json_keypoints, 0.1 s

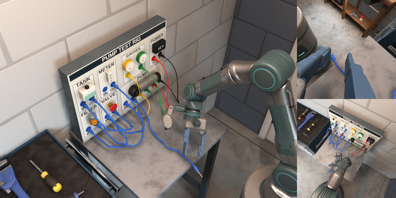R 391 175 965, -42 55 -73, 79 61 1, 44. Base. Camera -77 804 2057, 53 -47 -71, -67 -75 0
{"arm": {"points": [441.3, 109.6, 1052.4, 366.0, 155.7, 964.9, 416.6, 195.0, 965.5]}, "base": [0.0, 0.0, 0.000]}

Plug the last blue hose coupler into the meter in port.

{"arm": {"points": [447.5, 114.9, 1036.4, 357.3, 153.9, 960.5, 399.9, 201.7, 961.4]}}
